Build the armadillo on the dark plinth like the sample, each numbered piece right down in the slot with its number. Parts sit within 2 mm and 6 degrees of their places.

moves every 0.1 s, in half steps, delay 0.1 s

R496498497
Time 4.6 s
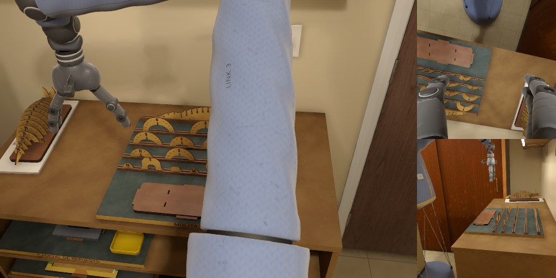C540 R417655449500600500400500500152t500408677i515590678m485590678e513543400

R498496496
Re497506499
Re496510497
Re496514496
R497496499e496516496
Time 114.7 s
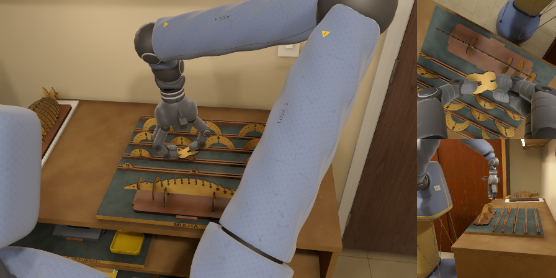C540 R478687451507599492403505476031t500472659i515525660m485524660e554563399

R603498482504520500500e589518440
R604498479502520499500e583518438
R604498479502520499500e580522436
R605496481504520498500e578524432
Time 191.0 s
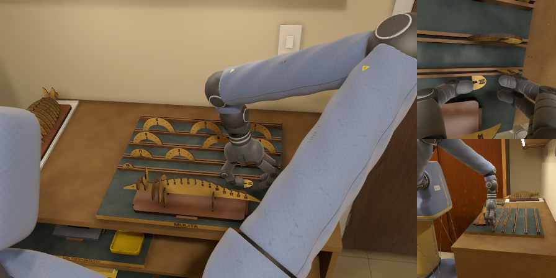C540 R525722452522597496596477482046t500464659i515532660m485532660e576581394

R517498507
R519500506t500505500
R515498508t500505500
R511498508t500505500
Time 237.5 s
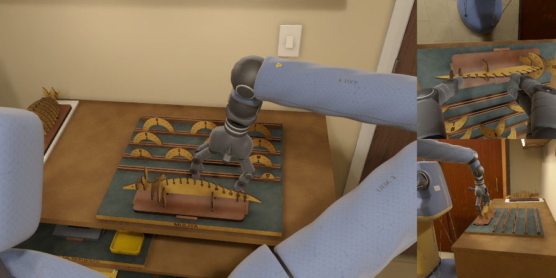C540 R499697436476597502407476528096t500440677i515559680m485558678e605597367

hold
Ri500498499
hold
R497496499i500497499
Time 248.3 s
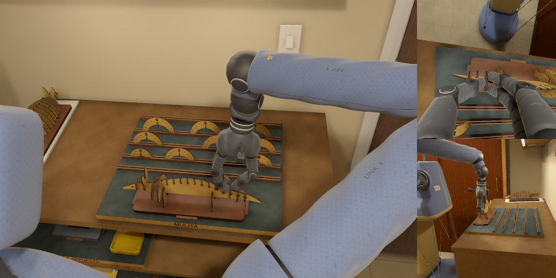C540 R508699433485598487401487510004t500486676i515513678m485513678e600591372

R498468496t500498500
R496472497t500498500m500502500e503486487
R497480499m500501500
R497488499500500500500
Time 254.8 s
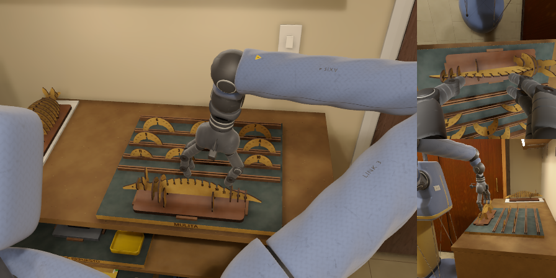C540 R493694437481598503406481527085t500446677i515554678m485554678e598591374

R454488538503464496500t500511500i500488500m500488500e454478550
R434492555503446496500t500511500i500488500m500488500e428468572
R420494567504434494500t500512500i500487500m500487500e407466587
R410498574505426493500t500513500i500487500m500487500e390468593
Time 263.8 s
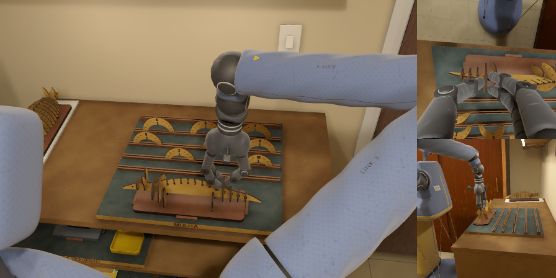C540 R503695433491600499402491515007t500484676i515514678m485514678e597586372

R496478497t500499500
R497488499t500499500
Rt500499500
hold
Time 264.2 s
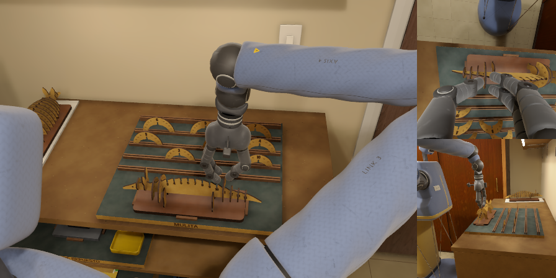C540 R503691433491600499402492515010t500483676i515516678m485516678e596584371

hold
R488498499501504497500t500491500i500509500m500509500
R478496504501506493500t500483500i500517500m500517500
R462496510498510487500t500477500i500524500m500524500e452470547
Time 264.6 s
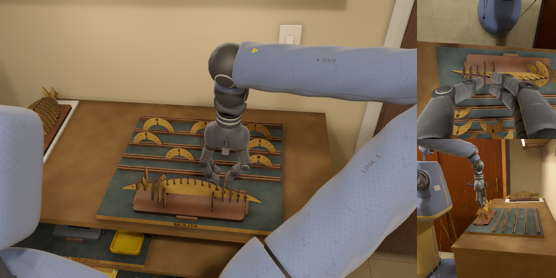C540 R502691434492600499402493517019t500478676i515520678m485520678e596583372

R451496513499516485500t500476500i500525500m500525500e428448554
R450498512499516485500i500517500e417438548
R457496508499514485500e428452543
R475496504e458480528
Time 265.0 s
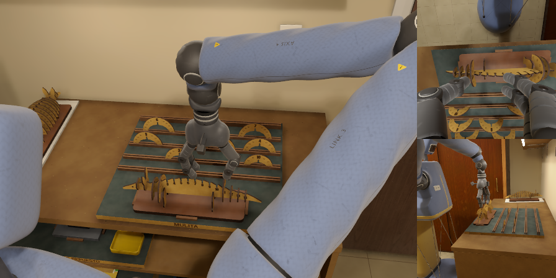C540 R493691437503600498404504527071t500452677i515546678m485546678e581572382

R489498501500504496500
R497502499
R497506499500500496500
R496506500
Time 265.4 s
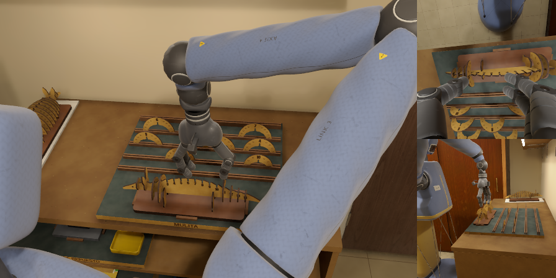C540 R491691437507600498405507530074t500451676i515547678m485548678e574569387

R495506498
R498506496501500502500
R501506497
R501506497
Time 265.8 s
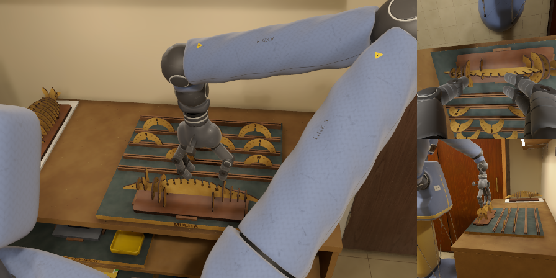C540 R490692437507600498405507530074t500451676i515547678m485548678e573569388

hold
hold
Ri500501501
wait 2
R499504498499500498500
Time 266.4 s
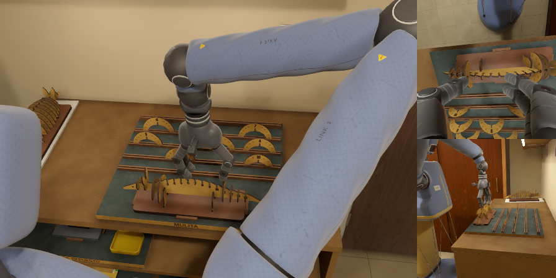C540 R491693437506600498405507530074t500451676i515547677m485548678e574570387

R501506497500500500500
R500508496i500502501
R500510496501500502500
R501512497501500502500i500502502
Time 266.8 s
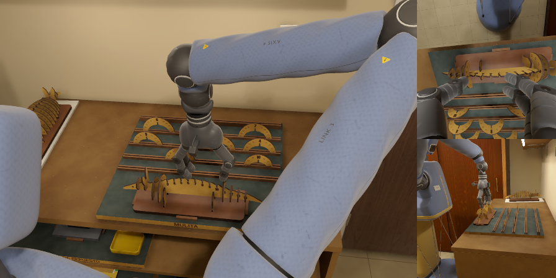C540 R491693437504600498405505530074t500451676i515547677m485548678e576571387

R501514497501500502500
R500516496502500504500
R500516496501500506500
R503518496500500509500
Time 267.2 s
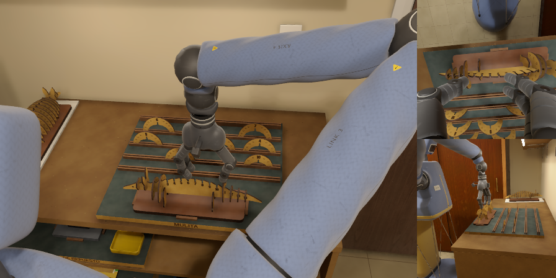C540 R491694437499600500405499530073t500451676i515547678m485548678e580574384

R503518496501500511500i500504502
R503518496503500510500
R502518495503500510500e530526480
R500518496502500508500t500499501
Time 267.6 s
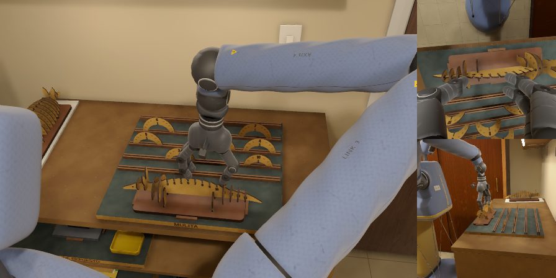C540 R491695437489599501405490530074t500451676i515548678m485548678e588580380

R498520496502500508500
R496520497501500506500i500503502
R498520496501500502500
R496520497t500499500
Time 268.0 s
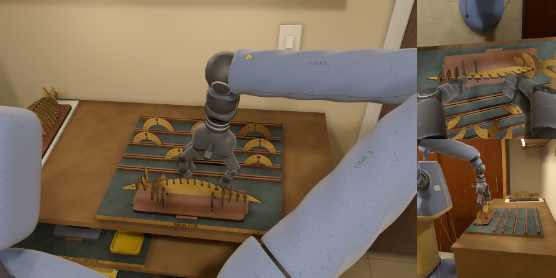C540 R491696437482598502406482530074t500451677i515548678m485548678e594584375

R494522496
R496524496
R496526497
R497498499500500500500
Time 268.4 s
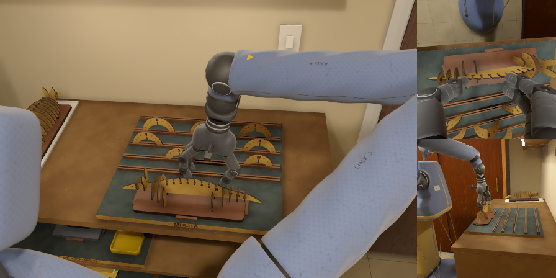C540 R491696437482598502406482530075t500451676i515549678m485548678e594584375

R498498496i500502502
R498502496i500500501
hold
Ri500500499
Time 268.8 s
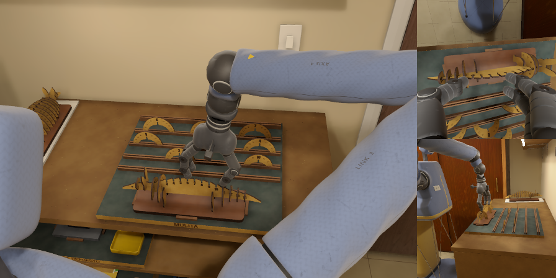C540 R491695437482598502406482530075t500450677i515549679m485548678e594585375

hold
Ri500500499
R498494496501500497500
R498484496i500499500
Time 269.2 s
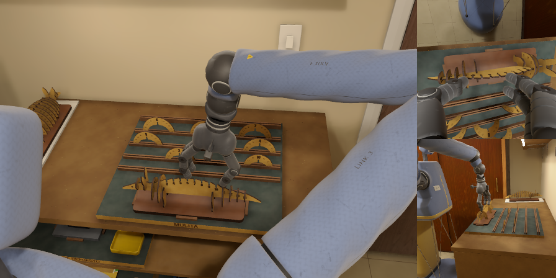C540 R491695437482598502406483530076t500450677i515549678m485548678e594584375

R498484496t500501500i500499500
Rt500501500
hold
hold
hold
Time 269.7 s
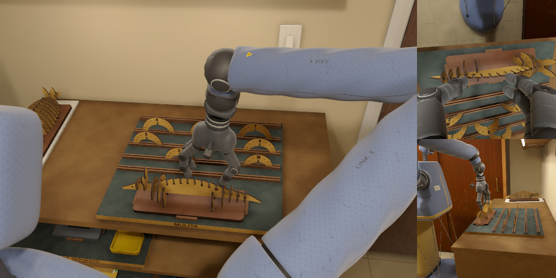C540 R492693437483599502406483530075t500451677i515549678m485548678e594583374

R500494500500496500500t500503500i500498500m500498500
R504492503500492500500t500511500i500489500m500489500
R513490512502480499500t500512500i500488500m500488500
R524488521502468499500t500512500i500488500m500488500e501494493
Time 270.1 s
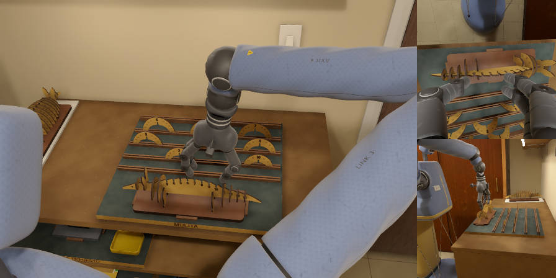C540 R493693438483598502405483526063t500457677i515543679m485542678e594583374

R538486535503450496500t500512500i500487500m500488500
R547486546504436494500t500513500i500487500m500488500
R552488550504430494500t500513500i500487500m500488500e483484511
R554490549504430496500t500507500i500488500m500488500e479478511
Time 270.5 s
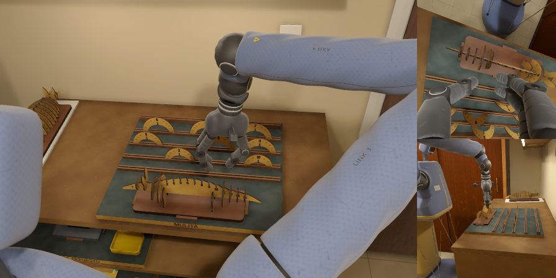C540 R502690446485599497402485486032t500473677i515528679m485528678e593581374

R556492550504428494500t500507498i500494498m500495499e474476515
R556496550505426493500t500502500i500497500m500498500e470478521
R555504551505424493500t500505499i500496499m500496499e470482524
R555508551505424493500t500513495i500489496m500489496e468482525
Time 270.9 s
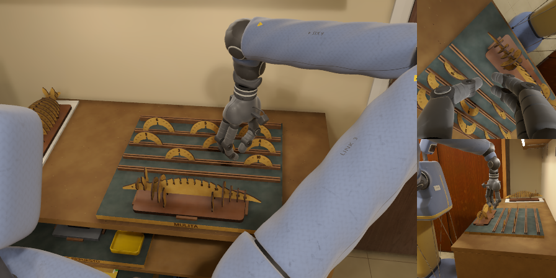C540 R515689457490599493423488437017t500480676i515519678m485520678e587576377

R555516551504426494500t500503499i500497499m500497499e469486527
R553526547504430496500t500507497i500494498m500495498e471492528
R544538538504442496500t500493503i500505502m500504502e490520530
R532548529504456496500m500504502e506544530
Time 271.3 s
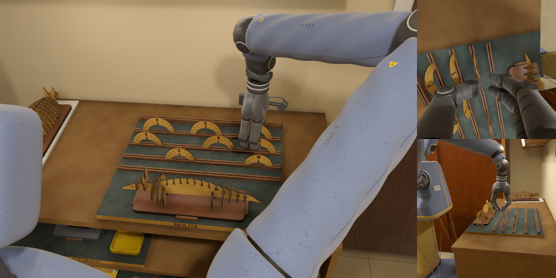C540 R527694468497600491466491406002t500488673i515512676m485513676e581572382

R521558519504472496500i500505502e510548529
R509564509503486496500e508542525
R500552500502494499500e507536519
R496532497e513534512
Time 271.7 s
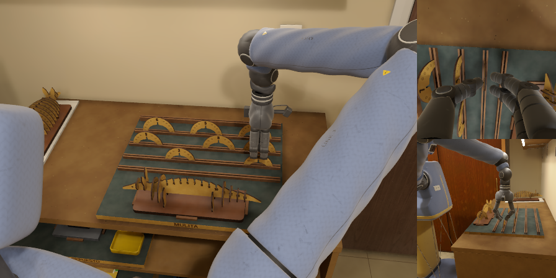C540 R532708472500600492484492402014t500481676i515517678m485517678e582580388

R496510497502500499500e512526505
hold
R499498498
hold
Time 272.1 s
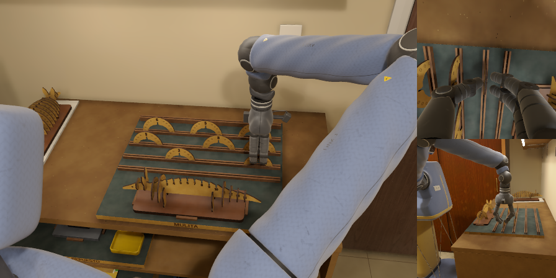C540 R531710472500600493484493402014t500481676i515517678m485517678e583585389

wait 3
R497498499t500504500i500496500m500496500
R498498501
Rt500504500i500495500m500496500
R497498499t500504500i500495500m500496500
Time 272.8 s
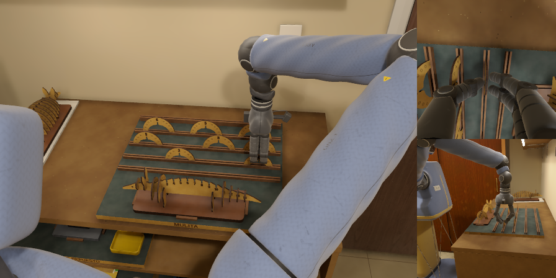C540 R532711472500600493484493402007t500484676i515514678m485514678e583585389

Rt500504500i500495500m500496500
Rt500504500i500495500m500496500
Rt500499500i500501500m500496500
R496496497t500510495i500492496m500493497
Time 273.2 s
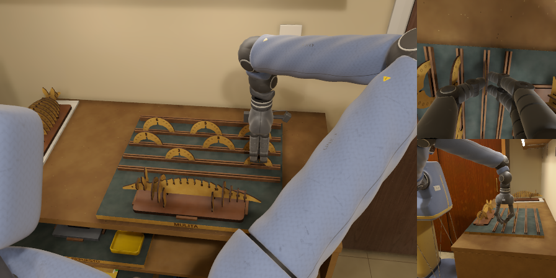C540 R531711472500600493484493402001t500487677i515510679m485511678e583585389

R497486499t500521489i500484492m500485493
R497474499t500529483i500477489m500479489
R496462497t500528484i500478489
R495454494500504500500t500527485
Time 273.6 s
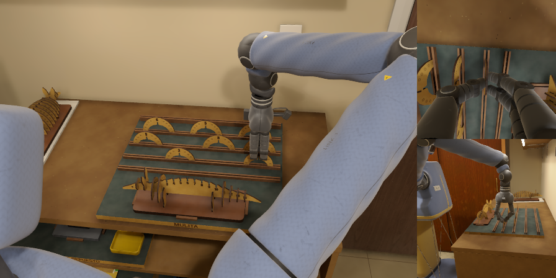C540 R531708472500600493484493402000t500489675i515509677m485509677e583584389

R486452485500516500500
R476452474500530500500
R463452458500546500500e511488477
R453452445500560500500e516490474
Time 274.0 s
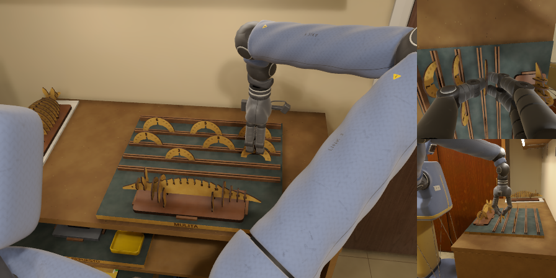C540 R528698468499600494468494405000t500489675i515509677m485509677e584580385

R446458437498570501500e521500474
R444462437498574501500e523504475
R444468437498576501500e521508479
R441472436499576503500e521508479
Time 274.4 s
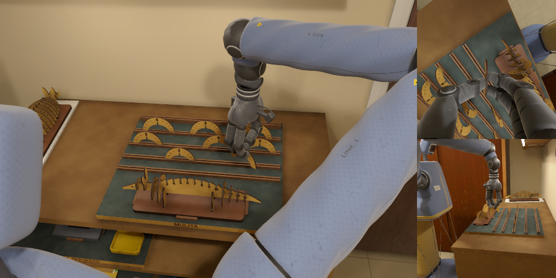C540 R517689455497600495425494434000t500489675i515509677m485509677e588579378

R443482435499574503500e520510481
R444488437498572501500e514510488
R446498442496568502500e504492487
R451506446497562504500e496480484
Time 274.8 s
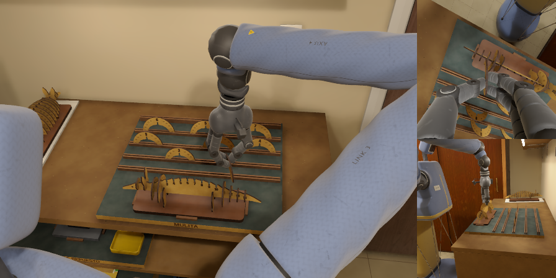C540 R505686442494600498402494483000t500489675i515509677m485509677e591579374

R461512457499548503500e499494494
R474520471499532503500e505512502
R487524487499518503500
R495522494
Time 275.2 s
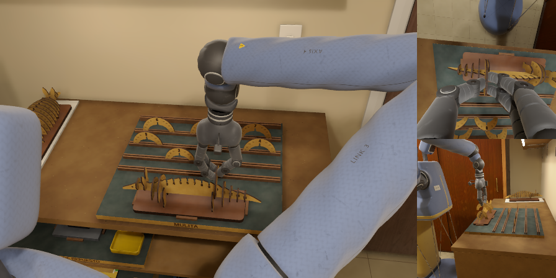C540 R498690434493600500401493515000t500489675i515509677m485509677e590576373

R496512497
hold
hold
hold
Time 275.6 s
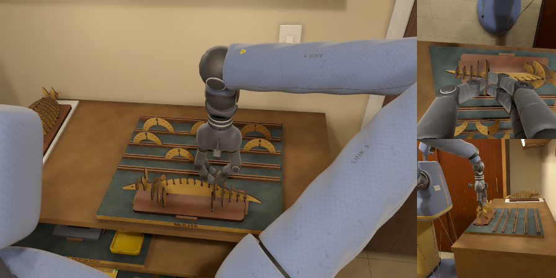C540 R498692434493600500402493516000t500489675i515509677m485509677e591578374

Rm500479489
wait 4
R497498499
R497502499501500502500
R499506498499500503500
R499508498
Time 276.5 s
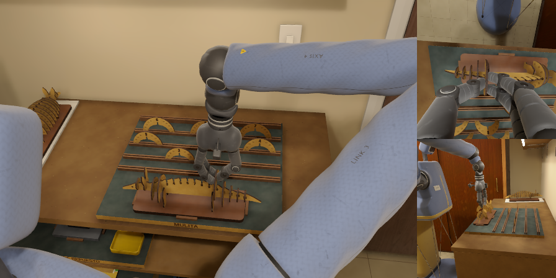C540 R497693434492600500402492516000t500489675i515509677m485509677e591579374

R497508499
R496508497
R498508496
R499508498
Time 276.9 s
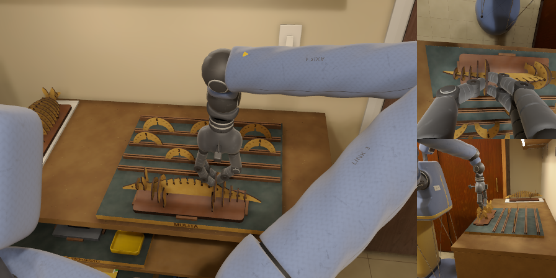C540 R498695434491600499402491516000t500489675i515509677m485509677e592580375

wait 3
Rt500515493i500488495m500488494
R497498499t500501500i500499500m500499500
Rt500499500i500501500m500501500
R497496499t500498500i500502500m500502500
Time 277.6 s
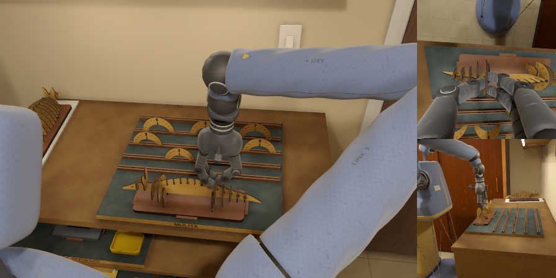C540 R498696434491600499402491516000t500488676i515510678m485510678e592581375

R497490499t500497499i500503499m500503499
R497482499i500502500m500502500
R498472496
R498466496t500499501i500502501m500502501
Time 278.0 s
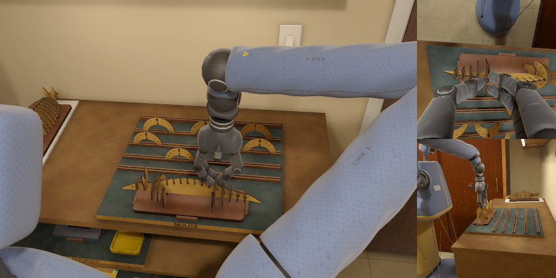C540 R498694434491600499402491516006t500485675i515513677m485513677e592580375

R496470497t500499501i500503500m500502500e500486487
R497478499t500499501m500502500
R497486499i500502500
Rt500499500
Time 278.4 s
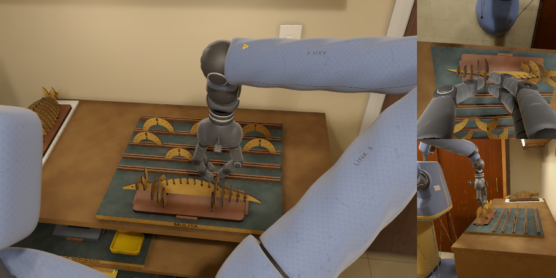C540 R498688434491600499402491516009t500484676i515515678m485515678e592577372

hold
hold
R489500501500502496500t500491500i500509500m500509500
R477500503499506489500t500483500i500517500m500518500
R460502509499510480500t500476500i500524500m500524500
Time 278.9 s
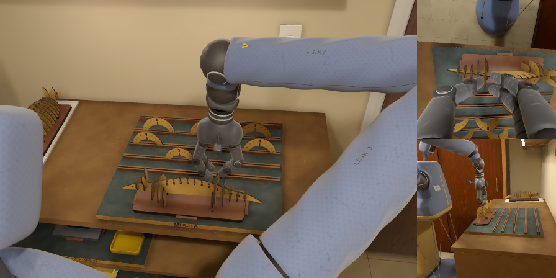C540 R497688434492600499402492517014t500481676i515518678m485517678e590577373

R450502512498514474500t500475500i500526500m500526500e398450578
R448502513497516472500e378436573
R456502511496514475500i500510500m500510500e380436556
R471502505499508485500e422462532
